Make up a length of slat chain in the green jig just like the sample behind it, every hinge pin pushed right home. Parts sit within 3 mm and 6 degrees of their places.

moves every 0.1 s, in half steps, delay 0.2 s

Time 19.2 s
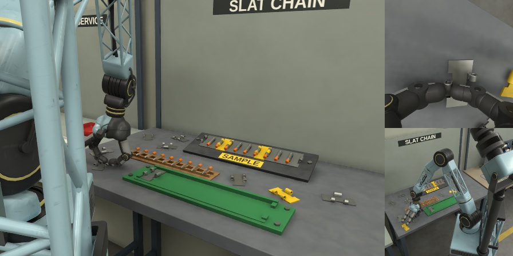C516 R431597477480598505404479519004t500484658i530623658m500512660r470623658e455432412

Ri500492506r500492506
Ri500492506r500492506
Ri500492505m500475483r500492505
Ri500492505r500492505
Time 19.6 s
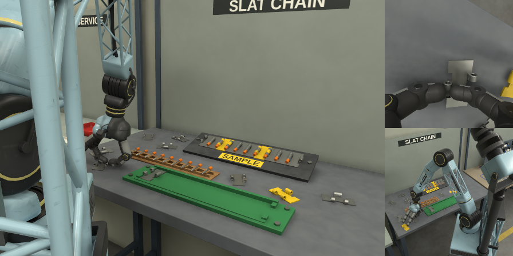C516 R431597477480598505404479519004t500484658i530614666m500512660r470614666e455432412

R500490500
R500472500i500494503r500494503
R510456493499502502500
R527448483i500495502r500495502
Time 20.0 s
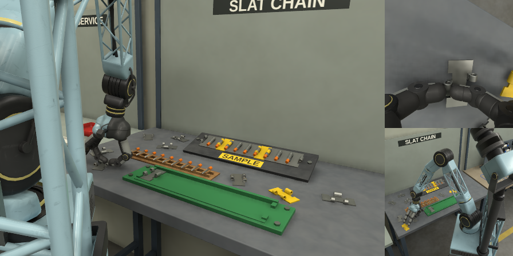C516 R431596477480598505404480519004t500484658i530605672m500511660r470605672e455431412

R551454470500508500500i500495502r500495502
R576466456500514500500
R593480446498520499500i500496502r500496502
R603490441498524499500
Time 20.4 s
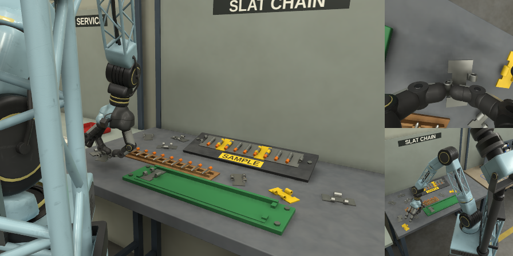C516 R437587474480598505405479522004t500484658i530599674m500511660r470599674e455425402

R605496439500524497500
R607500436500524497500
R606500438498522499500
R602502440498522499500
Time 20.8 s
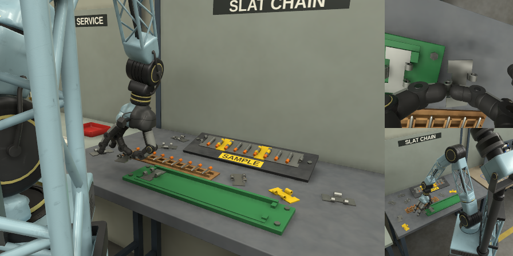C516 R458584462482598508409480537004t500484658i530595676m500511660r470595676e460421391

R591506445498518499500
R577510454501510498500
R556516469
R532520483
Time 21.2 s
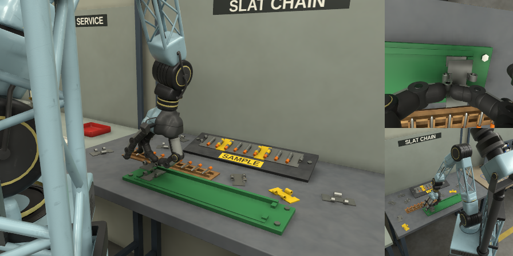C516 R479585449483598510416480551004t500484658i530595676m500511660r470595676e467420383

R512518494498500499500
hold
hold
hold
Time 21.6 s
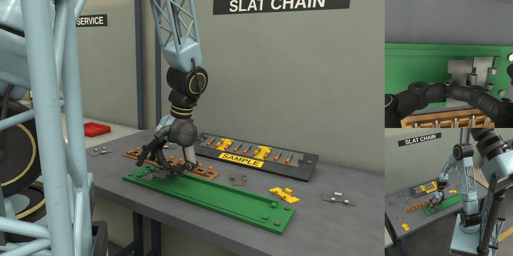C516 R487588445484598511417480552004t500484658i530595676m500511660r470595676e472422383

R500508500
R500514500500500503500
R499518502
R500516503502500501500
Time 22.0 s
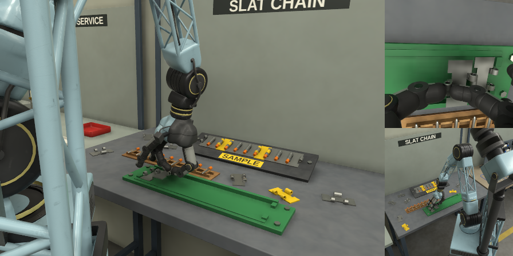C516 R487589445484598511417481552004t500484658i530595676m500511660r470595676e473422383

R497514505
R492510504
R489506505
R488502506
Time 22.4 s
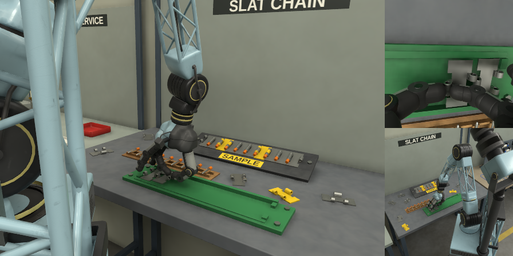C516 R487593446483598511417479552004t500484658i530595676m500511660r470595676e476424385

R491500506
R495500504
hold
hold
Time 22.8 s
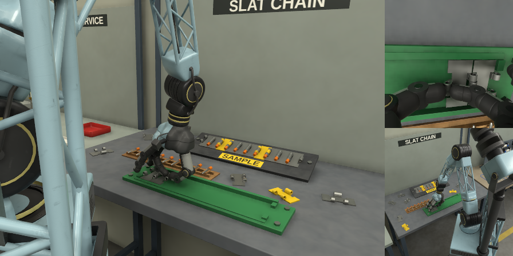C516 R485594447483598512417480552004t500484658i530595676m500511660r470595676e476424387

Rt500512493m500481488
Rt500504498m500493497
Rt500499500m500501500
hold
Rt500499500
Rt500498500m500502500
Rt500496500i500511494m500505500r500511494
Rt500495500i500519490m500506500r500519490
Rt500497500i500520488r500520488
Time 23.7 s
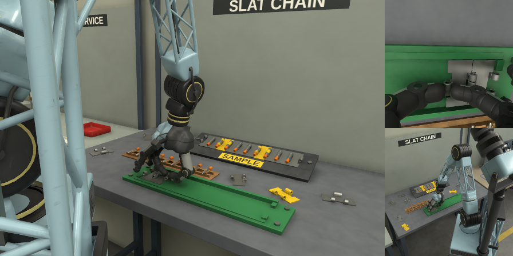C516 R485594447483598512417479552007t500483658i530595676m500513661r470595676e476424387

Ri500516489r500516489
Ri500507494r500507494
Ri500507494r500507494
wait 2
R500496500
R499482502
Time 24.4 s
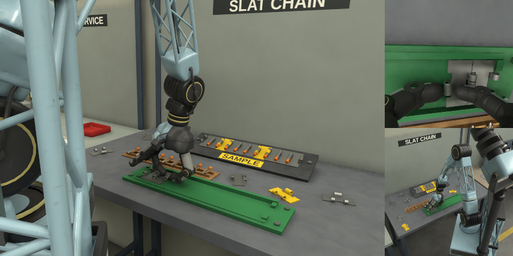C516 R485594447483598512417479552016t500479658i530615665m500518661r470615665e476424387

R493468503i500505496r500505496
R470462511
R445462522
R420472534500498500500i500505496r500505496
